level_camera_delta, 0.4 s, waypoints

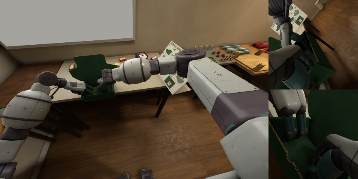R -249 595 488, -1 100 0, -64 0 77, 20, tips 20 38 152, 30 78 154, 6 80 154. L -397 572 443, -7 95 30, -98 0 -22, 34, tips 22 -36 153, 30 -92 155, 6 -89 154. Base. Head -10 50. Camera 618, 0 77 64, 100 0 0

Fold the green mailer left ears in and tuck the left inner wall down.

R501511500500500499505t501497501i500502501m500501500 L495497501500500500496t500498500i500503500m500500500 B500500500
